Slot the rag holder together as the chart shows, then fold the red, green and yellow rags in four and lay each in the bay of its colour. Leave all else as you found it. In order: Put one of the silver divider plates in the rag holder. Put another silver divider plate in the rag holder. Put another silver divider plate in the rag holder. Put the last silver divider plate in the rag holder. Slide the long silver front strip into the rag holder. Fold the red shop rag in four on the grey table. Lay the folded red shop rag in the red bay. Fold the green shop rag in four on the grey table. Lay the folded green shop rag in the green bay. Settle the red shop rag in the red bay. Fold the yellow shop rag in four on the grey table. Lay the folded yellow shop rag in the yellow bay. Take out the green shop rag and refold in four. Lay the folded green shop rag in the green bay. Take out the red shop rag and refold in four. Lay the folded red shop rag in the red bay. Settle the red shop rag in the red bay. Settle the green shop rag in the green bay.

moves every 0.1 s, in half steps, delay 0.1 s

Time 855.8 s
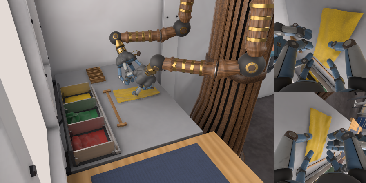C533 R495679565540575447475454415080t500450679i549500679m500550679r450500679e570613610 L498679550461576553589546500080t500550679i550500679m500450679r451500679e623612478

R504504495 L499504506
hold
hold
hold
hold
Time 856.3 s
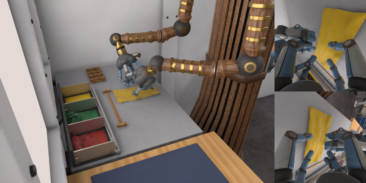C533 R495680564540575447475454415080t500450679i549500679m500550679r450500679e571613610 L498680551461575553589547499080t500550679i550500679m500450679r451500679e623612479

R505502494t500501500i499500500m500499500r501500500 L505504494t500499500
R508510487t500504499i494500499m500495499r506500499 L508512487t500496499i495500499m500505499r505500499
R509522484t500502500i498500500m500498500r502500500 L507524485500502500500t500498500i498500500m500502500r502500500
R507530485501502502500t500503499i496500499m500496499r504500499 L505532487t500497499i497500499m500503499r503500499
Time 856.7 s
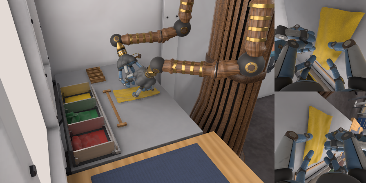C533 R497683562540575447475454415074t500453678i546500679m500547678r454500679e571613610 L499683549461575553589546499075t500547679i547500678m500452678r453500678e623612478

R505526489t500499500i502500500m500501500r499500500 L504530492t500500501i501500501m500500501r499500501
R503520498t500502500i498500500m500499500r502500500 L503522498t500498501i499500501m500501501r502500501
R501510502500500500500t500503501i496500501m500497501r504500501 L503510501t500496501i497500501m500503501r503500501
L503508498t500496500i495500500m500505500r504500500
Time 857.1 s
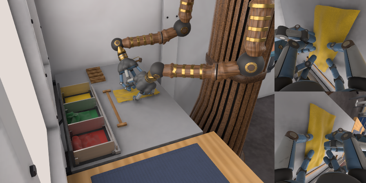C533 R497687561539576447474454415071t500456678i545500679m500546678r455500679e571613610 L499687548461575553589546499070t500543679i547500679m500453679r456499679e623612479

R501504502t500503500i495500500m500496500r504500500 L503508498t500495500i495500500m500506500r504501500
R499504503t500504500i494500500m500495500r506500500 L505506497t500496501i495500500m500505500r504501501
R498504504t500504501i494500500m500495500r506500500 L505506497t500497501i495500500m500505500r503501501
Rt500503501i495500500m500495500 L505506497t500496501i495500500m500506500r503501501
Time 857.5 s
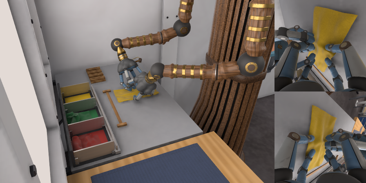C533 R496688562539576448474454415059t500462678i539500679m500541679r462501679e570613610 L499688547461575553589546499056t500536678i541500679m500460679r462498678e623612478

R499502503t500503501i494500500m500495500r505499500 L505506497t500496501i495500500m500505500r504502501
R499504503t500504501i494500500m500495500r505499500 L505506497t500496501i495500500m500505500r504502501
R498504504t500504501i494500500m500495500r505499500 L505506497t500496501i495500500m500506500r504502501
R498502504t500504501i494500500m500495500r505499500 L505506497t500496500i495500500m500506500r504502500
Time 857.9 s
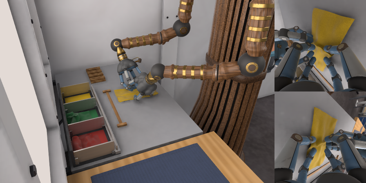C533 R496689562539576448474454415047t500469679i532500679m500535679r468501679e570613609 L500689546461575553589546498043t500528679i535500679m500466679r469498678e624612478

R499502503t500504500i494500499m500495500r505499500 L505506497t500496501i495500500m500506500r504502501
R499504503t500505500i494500500m500495500r505499500 L505504497t500496501i495500500m500506500r504502501
R499504503t500504500i494500500m500495500r505500500 L505504497t500497501i494500500m500506500r503502501
R499502503t500504501i495500500m500495500r504500500 L505504497t500496501i494500500m500506500r504502501
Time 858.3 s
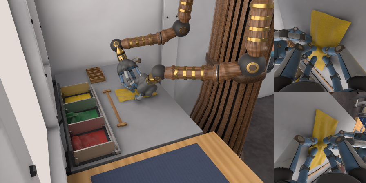C533 R495690563539576448474454415034t500475678i525500679m500529679r475501678e569613609 L500690545461575553589546498029t500521679i529500679m500473679r476498678e624612477

R499502503t500503501i494500500m500495500r504499501 L505504497t500496500i494500499m500506499r504502500
R498502504t500504501i494500500m500495500r504499501 L505506497t500496500i494500499m500506499r504502500
R498504504t500504500i494500500m500494500r505499500 L505506497t500495500i495500500m500506500r504502500
R499504503t500505500i494500499m500494500r506499500 L504504495i496500500m500505500r503502501
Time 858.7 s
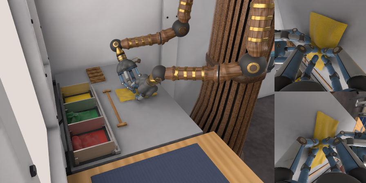C533 R495690564539575447474454415023t500481679i519500679m500524679r480501679e568613609 L501691545461575553589547499016t500515678i522500679m500479679r482498678e624612476

R499504503t500504501i494500500m500494500r505499500 L504504495t500496501i495500500m500505500r503502501
R501504504t500504501i494500500m500494500r505499500 L505506497t500496501i495500500m500506500r504503501
R501504504t500504501i494500500m500494500r505499500 L507506495t500495500i495500500m500505500r504503500
R499504503t500505500i493500499m500494499r506498499 L505506494t500495500i495500500m500506500r505504500
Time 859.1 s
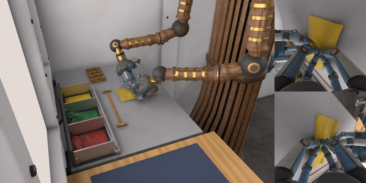C533 R494691565539576447474454415010t500487679i513500680m500517680r485503680e568613608 L501691544461575553588547499006t500510679i517500679m500485679r484495679e625612476

Rt500505500i493500499m500493499r507497499 Lt500494499i495500499m500506499r506505499
Rt500506499i492499501m500494499r505497499 Lt500493500i494500500m500507499r502505499
Rt500507499i491499500m500494499r502496499 Lt500499499i494500500m499507500
Rt500508500i490499498m500492499 Li493500499m499508501
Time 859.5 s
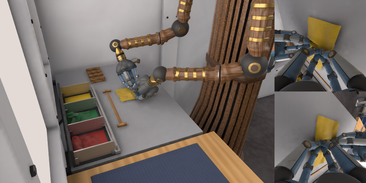C533 R494691565539576447474454415004t500490681i511501684m500513680r485504681e567613608 L502691544461575553588547499000t500507681i514499681m501489681r484493680e625612476

Rt500509499m500492499 Lt500500498i491501499m499509500
Rt500503498m500490500 Li489500500m500509498
Rt500508496i489498495m501490495r509495496 Li488500499m500505498
Rt500513494i482497492m501485490r515495493 Lt500495497i489499494m500509496r506505497
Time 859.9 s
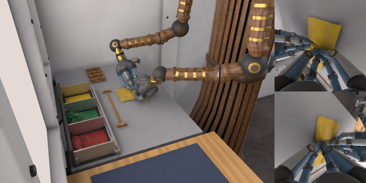C533 R494691565539575447474454415001t500491682i510502684m499512684r484504681e567613608 L501691544461575553588547499000t500510680i513501685m500492683r484495680e625612476

R503502501t500518491i475498486m501479484r521496488 L504506499t500491495i484499488m500515492r512505494
R503500501501504502500t500520489i472497484m501476483r524495486 L504504499497504499500t500486492i478499484m500522488r518505490
R503498498501510502500m502476485r524495486 L504500499496510498500t500485491i475499483m501525486r521505488e488500501
R504494499504518502500 L502494499495518496500
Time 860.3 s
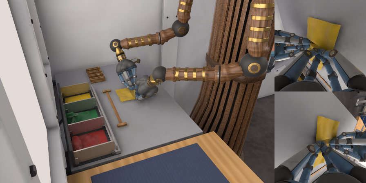C533 R494691565537576447472454416000t500493682i508504683m497512681r485505681e569613609 L502691544463576554588547495000t500508679i512500682m499494682r485495679e624612476

R504488499505526504500 L500490500495526496500
R506484498505530504500 L499486503493530497500
R506478498505530504500 L499478503492528496500
R505462497508520504500 L499460503492520496500
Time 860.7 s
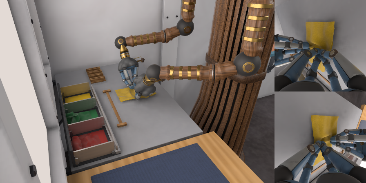C533 R494688565524580444456458421000t500493682i508504683m497512681r485505681e579613617 L502688544476579557586544475000t500508679i512500682m499494682r485495679e619613482

R503446498508508504500 L499444503489508495500
R502450496507502503500 L501452502491502497500
R503468498 L501468502494500499500
R503484498503500501500 L503484501497500499500
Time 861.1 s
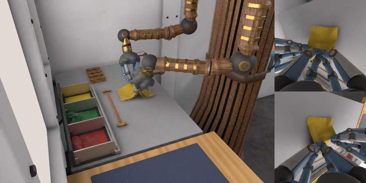C533 R494678564520583448454461421000t500493682i508504683m497512681r485505681e583613619 L502679544480583553586540469000t500508679i512500682m499494682r485495679e617613485

L503492501
hold
hold
R497488499 L497490499497500499500
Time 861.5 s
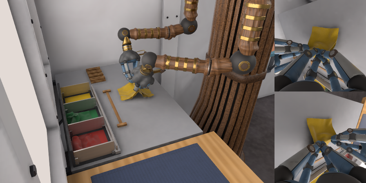C533 R494678564519583448454461420000t500493682i508504683m497512681r485505681e583613619 L502678544480583552586540469000t500508679i512500682m499494682r485495679e617613485

R493476500501500504500 L493478500496500501500
R482460498504500509500 L483458500489500502500
R469448494506498513500 L467448498486498505500
R442454489505498514500 L441454495487498506500
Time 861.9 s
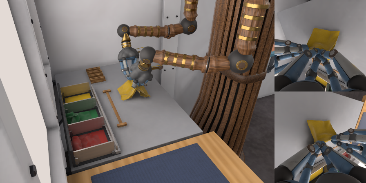C533 R490670564514586450456461419000t500493682i508504683m497512681r485505681e582613618 L497670544479586547586539467000t500508679i512500682m499494682r485495679e614613491

R418472486502500513500 L417470489488500508500
R402486484501500512500 L403486486490500510500e433486614
R399496484501500512500 L399496484492498510500e426478604
R403500479499500513500 L402500484494498509500e422472587
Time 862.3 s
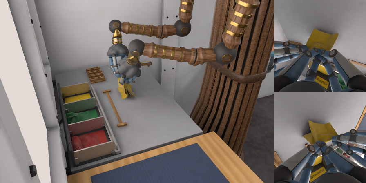C533 R469666560507587451460457419000t500493682i508504683m497512681r485505681e567613607 L477667541474587542583542464000t500508679i512500682m499494682r485495679e600611513

R407500477498500511500 L402500477493498512500e418466568
R407504474500502510500 L404504473493498512500
R408508471500502510500 L406508469494498509500
R411510469500502510500 L410510467494498509500
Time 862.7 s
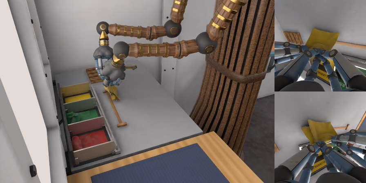C533 R448668554502586449463453420000t500493682i508504683m497512681r485505681e551609597 L455668535468586539581546463000t500508679i512500682m499494682r485495679e581603524

R415510468500502510500e431474455 L415508468495498511500
R429508471500500507500 L429508471
R444506475500500507500 L441506475496498505500
R449504479 L448504477496498505500
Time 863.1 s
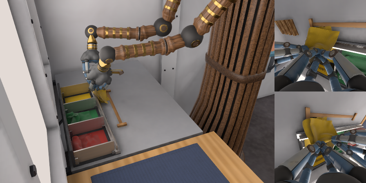C533 R431670548498585447466450420000t500493682i508504683m497512681r485505681e537604589 L438670529464586537579549463000t500508679i512500682m499494682r485495679e565595524

R450506481501502504500 L449504479e437462492
R449504479 L449506479e433456487
R450506481 L450506481499500503500
R461504485 L462504483
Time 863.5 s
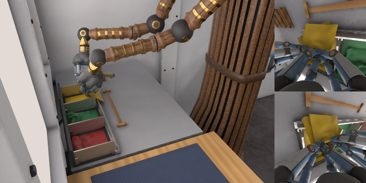C533 R419672544497585447466449421000t500493682i508504683m497512681r485505681e525597585 L426672525463585537578550462000t500508679i512500682m499494682r485495679e552587521

R476500490 L475500488
R491496494501502504500 L491498494
R501496497 L501496497
hold
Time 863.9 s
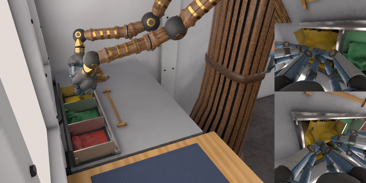C533 R415672542495585447466449421000t500493682i508504683m497512681r485505681e522595584 L422673523463585536578550462000t500508679i512500682m499494682r485495679e548584519

hold
hold
hold
hold
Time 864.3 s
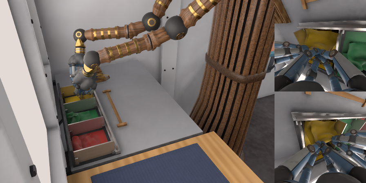C533 R415673542495585447466449421000t500493682i508504683m497512681r485505681e522595584 L422673523462585536578550462000t500508679i512500682m499494682r485495679e548584519

R503498498 L505496497
R503498498 L505496497
hold
hold
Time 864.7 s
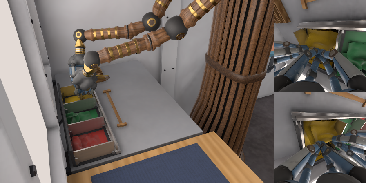C533 R415673542495585447466449421000t500493682i508504683m497512681r485505681e522595584 L422672523462585536578550462000t500508679i512500682m499494682r485495679e548584519

hold
R488498496t500517491i476496487m503479487r522496487 L488498496499500503500t500488493i478500486m501521488r518504489
R474498494t500511494i487496493m503485491r517496492 L473498492t500493496i485500491m501510494r513504494
R463498489499500503500t500498496i503496498m503497496r505496496 L464498486498500504500t500504499i500500496m501495498r502504498
R459496487499500506500t500489497i511497498m503507498r497496498 L461496485498498504500t500511500i508499497m501484499r494504499
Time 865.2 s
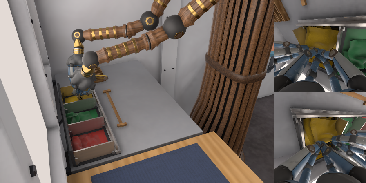C533 R411673541495585447466449421000t500492683i508503683m497512681r485504681e516591583 L418673522461585536577551462000t500509679i513501682m499494682r485495680e542580515

R465486488507502510500t500488495i511498496m503511498r494496497 L469488487489496502500t500515501i508499498m501487496r493505499
R476478493513506513500t500486497i511499497m501510500r493497498 L479478487481494501500t500512500i506499499m500488498r494504499
R492474498511504509500t500493499i506499499m500505501r495499500 L495472489486496500500t500504499m500494499r497501500
R503472508505502504500t500498501i504500500m500502501 L508468487i502500500m500496501
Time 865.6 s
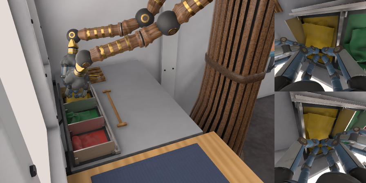C533 R403671539489587452468451419023t500477678i519500679m500520678r480500678e515590582 L411671518460587528578549460023t500523679i520500679m500481678r479501678e539576515

R516464520504502502500t500499501i505500500m500504500r496500501 L529466482496498498500t500502500i505500500m500495501r497499501
R534462532507502500500 L552464477495498496500
R561470540512502499500 L578472476493498493500e559546530
R584478542514502500500r499500500 L595482476492498491500e569548526
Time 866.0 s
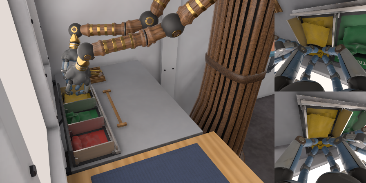C533 R408663545487589457467455417028t500476679i524500679m500524679r476500679e524597584 L419663514461589523579546459029t500525679i524500679m500476679r476500679e550585522

R594484545517504500500 L602486476489496491500r499500500
R594486545516504499500 L604488475489496491500
R593488543516504499500 L604492475490498490500
R591490544516502499500 L601494474489498488500
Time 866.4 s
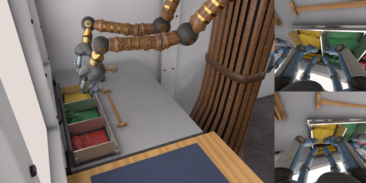C533 R427660556485594468465465413030t500475679i525500679m500525679r475500679e544607591 L441660509466593515583538458030t500525679i525500679m500475679r475500679e569598523

R591490544518502498500 L602492476489496488500
R591488544518504498500 L602490476489496488500e568532483
R593486543518504498500 L602490476489498488500e566530477
R591488544516504499500 L602490476489498488500e567528467
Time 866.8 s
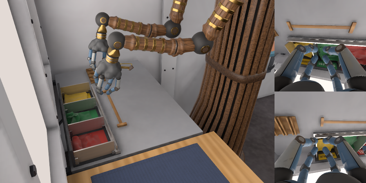C533 R446657566483597481462476411030t500475679i525500679m500525679r475500679e560612601 L463658504472596506586528457030t500525679i525500679m500475679r475500679e586606518

R583490540515502497500 L603492473489496488500e567526457
R571490534513502498500 L601492474489496488500e565522450
R550494524509502499500 L593492477490498490500
R532498515506500498500 L580492479493498490500
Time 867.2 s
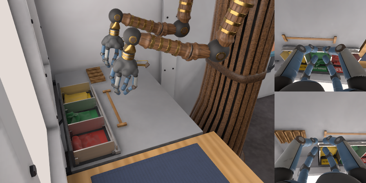C533 R463654575483598491460485409030t500475679i525500679m500525679r475500679e572613609 L485655499479598497589518458030t500525679i525500679m500475679r475500679e603612506

R515498507503500498500 L558496485496498491500
L535500491
L518500498499500496500
hold
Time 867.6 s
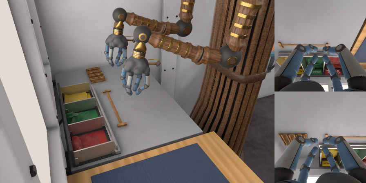C533 R465654576484598493460487409030t500475679i525500679m500525679r475500679e573613610 L495654496483598494590513458030t500525679i525500679m500475679r475500679e608613500

hold
hold
hold
hold
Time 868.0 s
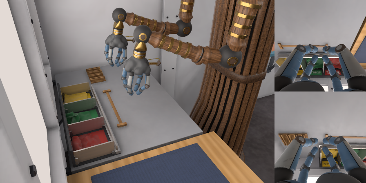C533 R465654576484598493460487409030t500475679i525500679m500525679r475500679e573613610 L495654496484598494590512458030t500525679i525500679m500475679r475500679e608613500

hold
R504498499 L503500501
hold
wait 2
L490500500499500503500t500505500i506500500m500494500r494500500
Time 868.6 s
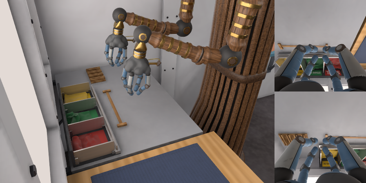C533 R465654576484598493460487409030t500475679i525500679m500525679r475500679e573613610 L496655497484599494590512458030t500525679i525500679m500475679r475500679e608613500

L472502498t500511500i511500500m500489500r489500500
L444502497498500504500t500515500i515500500m500485500r485500500
L420502496496500508500t500511500
L404504498497500509500
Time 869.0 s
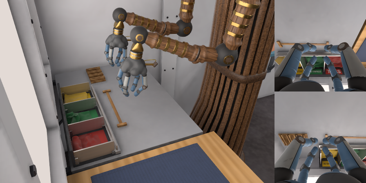C533 R465654576484598493460487409030t500475679i525500679m500525679r475500679e573613610 L486655496482598493590514458054t500538679i536500679m500464679r464500679e598611509

L396504496495500511500e417470566
L393504496495498511500e414464559
L393504496496498512500e416460543
L393506493495500513500e417458528
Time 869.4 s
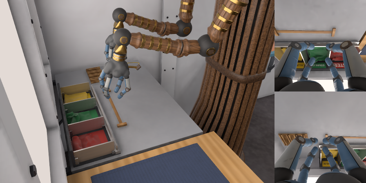C533 R465654576484598493460487409030t500475679i525500679m500525679r475500679e573614610 L463657495476597491589518458062t500541679i541500679m500460679r460500679e579603521

L395514492495500511500e418456518
L402532484497500509500e416454504
L412548478e418454490
L430558475e428458479
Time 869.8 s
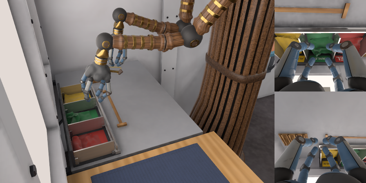C533 R465654576484598493460487409030t500475679i525500679m500525679r475500679e573613610 L440663492471595489588522457062t500541679i541500679m500460679r459500679e560592522

L448562480e440464473
L473550489e464478479
L495534496e485490486
L504516499
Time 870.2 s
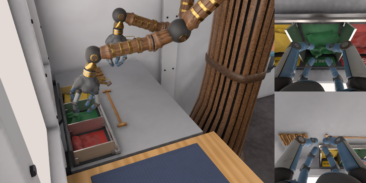C533 R465654576484598493460487409030t500475679i525500679m500525679r475500679e573614610 L430675488470595489588522457062t500541679i541500679m500460679r459500679e551587518

hold
hold
hold
L501508497
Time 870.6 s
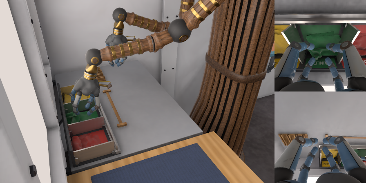C533 R465654577484598493460487409030t500475679i525500679m500525679r475500679e573613610 L430676489470595489587523457062t500541679i541500679m500460679r459500679e551587518

L502516496
L502526496
L501534497
L502538499
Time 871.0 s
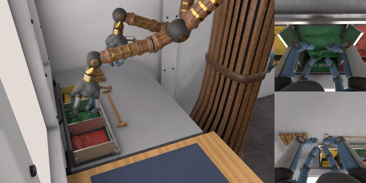C533 R465654576484598493460487409030t500475679i525500679m500525679r475500679e573613610 L430681488470595489587523457062t500541679i541500679m500460679r459500679e549586516

L504534499
L504526499
L503518498t500497500i497500500m500503500r503500500
L504510499t500496500i495500500m500505500r505500500
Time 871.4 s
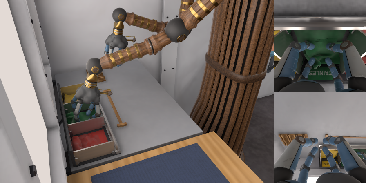C533 R465654576484598493460487409030t500475679i525500679m500525679r475500679e573613610 L429688488470595489587523457060t500540678i541500679m500460679r460500679e547585513

Lt500497501m500505500r505500500
L507506503t500498501i495501500m500506500r505500500
L508506502t500498501i496501500m500506500r505500500
L510506500t500498501i495501500m500506500r505500500
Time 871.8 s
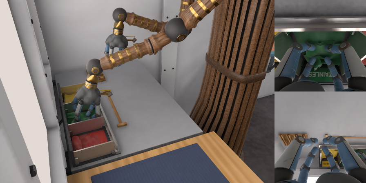C533 R465654576484598493460487409030t500475679i525500679m500525679r475500679e573613610 L430689488470595488587523457048t500533678i535499679m500465679r465500679e548585513

R502498499 L510506500t500498502m500506500r506500500
L509506503t500498502i496501501m500506500r506500500
L509506503t500498502i496501501m500506500r506500500
L509506503t500497501i496501500m500506499r506500499
